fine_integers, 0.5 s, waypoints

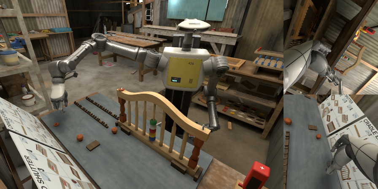R 555 -652 889, -9 -2 -100, 94 33 -9, 23, tips 15 23 122, 17 78 123, 7 47 80, -10 44 71. L 259 138 635, 32 -56 77, -84 22 50, 104, tips 9 10 133, 25 -112 135, 6 -113 135, -11 -113 131. Base. Camera 1168 -89 1395, -85 -17 -49, -20 98 2
55538,-65180,88947,-17859,-25119,1082,2336,1517,2314,12223,1685,7842,12335,657,4698,7987,-1046,4353,7094,25946,13770,63458,7352,-576,11347,10370,877,991,13309,2489,-11246,13485,647,-11257,13531,-1136,-11328,13127,0,0,0

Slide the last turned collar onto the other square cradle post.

57210,-73079,80987,-21889,-21956,669,2359,1521,2349,12223,1705,7892,12333,659,4699,7997,-1045,4342,7074,25940,13751,63463,7341,-566,11345,10370,877,991,13309,2492,-11246,13485,646,-11257,13531,-1140,-11328,13127,3,2,1
